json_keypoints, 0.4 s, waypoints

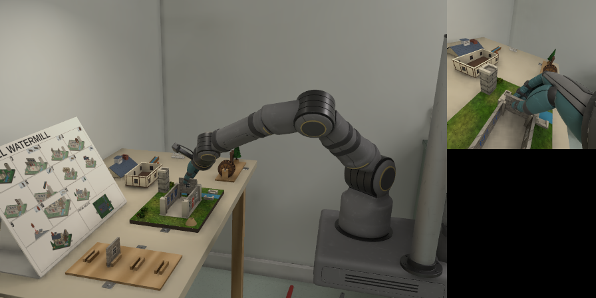R 584 -59 75, 51 -4 -86, -1 -100 3, 2, tips 13 33 105, 20 48 105, 5 48 105. Base. Camera 155 1111 566, 25 -92 -30, -97 -26 1
{"arm": {"points": [522.1, -54.9, 177.8, 583.7, -48.1, 74.5, 583.4, -70.0, 75.2], "thumb": [12.7, 33.4, 104.6], "index": [19.9, 47.7, 105.5], "middle": [5.4, 48.0, 105.4]}, "base": [0.0, 0.0, 0.000]}

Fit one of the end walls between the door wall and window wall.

{"arm": {"points": [520.7, -55.4, 160.3, 583.2, -49.2, 57.6, 582.9, -69.3, 58.2], "thumb": [12.8, 38.6, 103.8], "index": [19.7, 45.9, 105.5], "middle": [5.3, 47.0, 105.3]}, "base": [0.1, -0.1, 0.000]}
